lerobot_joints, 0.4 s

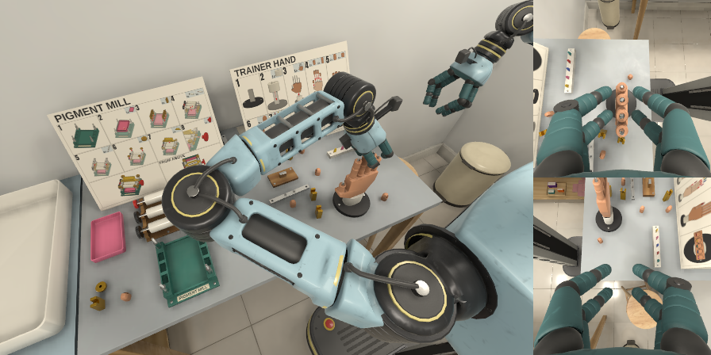R joints 92 80 -75 115 -59 86 -140, 403 -242 237, 1 50 -87, 100 -2 0, 26, tips 18 -21 131, 19 21 131, -19 21 131, -19 -21 131. L joints 97 46 -83 125 -73 67 -102, 354 7 217, -2 -51 -86, -100 3 1, 26, tips 19 21 131, 19 -21 131, -19 -21 131, -19 21 131. Torso joints 668. Base. Camera 60 401 676, 57 -23 -79, -41 -91 -3
{"right_j1.pos": 91.9, "right_j2.pos": 79.7, "right_j3.pos": -74.9, "right_j4.pos": 114.7, "right_j5.pos": -59.0, "right_j6.pos": 86.3, "right_j7.pos": -140.4, "right_grip.pos": 24, "right_thumb_x.pos": 18.4, "right_thumb_y.pos": -21.3, "right_thumb_z.pos": 131.2, "right_index_x.pos": 18.6, "right_index_y.pos": 21.2, "right_index_z.pos": 130.8, "right_middle_x.pos": -18.6, "right_middle_y.pos": 21.3, "right_middle_z.pos": 131.1, "right_ring_x.pos": -18.6, "right_ring_y.pos": -21.2, "right_ring_z.pos": 131.1, "left_j1.pos": 96.5, "left_j2.pos": 45.7, "left_j3.pos": -82.5, "left_j4.pos": 125.4, "left_j5.pos": -72.9, "left_j6.pos": 67.2, "left_j7.pos": -101.6, "left_grip.pos": 23, "left_thumb_x.pos": 18.6, "left_thumb_y.pos": 21.3, "left_thumb_z.pos": 131.3, "left_index_x.pos": 18.6, "left_index_y.pos": -20.9, "left_index_z.pos": 131.2, "left_middle_x.pos": -18.6, "left_middle_y.pos": -20.9, "left_middle_z.pos": 130.8, "left_ring_x.pos": -18.6, "left_ring_y.pos": 21.1, "left_ring_z.pos": 131.0, "t1.pos": 667.6, "forward.pos": 0.0, "left.pos": 0.0, "turn_left.pos": 0.0}

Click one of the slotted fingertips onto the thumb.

{"right_j1.pos": 91.9, "right_j2.pos": 79.7, "right_j3.pos": -74.9, "right_j4.pos": 114.7, "right_j5.pos": -59.0, "right_j6.pos": 86.3, "right_j7.pos": -140.4, "right_grip.pos": 24, "right_thumb_x.pos": 18.4, "right_thumb_y.pos": -21.2, "right_thumb_z.pos": 131.4, "right_index_x.pos": 18.6, "right_index_y.pos": 21.3, "right_index_z.pos": 130.8, "right_middle_x.pos": -18.6, "right_middle_y.pos": 21.1, "right_middle_z.pos": 131.2, "right_ring_x.pos": -18.6, "right_ring_y.pos": -21.4, "right_ring_z.pos": 131.2, "left_j1.pos": 98.6, "left_j2.pos": 45.9, "left_j3.pos": -80.8, "left_j4.pos": 125.2, "left_j5.pos": -71.1, "left_j6.pos": 68.8, "left_j7.pos": -98.9, "left_grip.pos": 24, "left_thumb_x.pos": 18.6, "left_thumb_y.pos": 21.9, "left_thumb_z.pos": 131.3, "left_index_x.pos": 18.6, "left_index_y.pos": -21.6, "left_index_z.pos": 131.2, "left_middle_x.pos": -18.6, "left_middle_y.pos": -21.3, "left_middle_z.pos": 130.8, "left_ring_x.pos": -18.6, "left_ring_y.pos": 21.5, "left_ring_z.pos": 131.0, "t1.pos": 667.7, "forward.pos": 0.1, "left.pos": -0.1, "turn_left.pos": 0.0}
